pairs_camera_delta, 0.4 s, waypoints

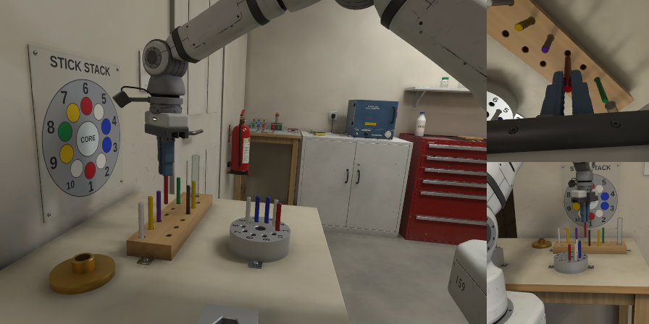R -166 16 635, -5 98 20, -64 -18 75, 8. Camera 283, 5 -98 -20

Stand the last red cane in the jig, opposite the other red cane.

position x=+32 y=-54 z=-23 rotation rx=-0.1 ry=+0.1 rz=-0.1 grip=-8
